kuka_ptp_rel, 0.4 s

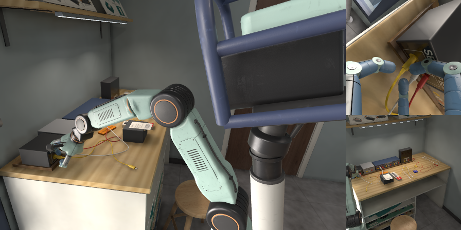R joints 18 14 92 15 22 35, 644 -182 42, 61 -15 -78, 31 -86 41, 26, tips 0 -23 133, 17 10 131, -18 10 132. Torso joints 18. Base. Camera 157 496 569, 5 -92 -39, -99 -9 7

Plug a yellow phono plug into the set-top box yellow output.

PTP_REL {A1 0.00, A2 0.06, A3 -0.06, A4 -0.01, A5 0.02, A6 0.01}
GRIP(36.9)
SET_index({index_x 3.3, index_y 1.7, index_z 1.5})
SET_middle({middle_x -1.6, middle_y 0.9, middle_z 0.0})
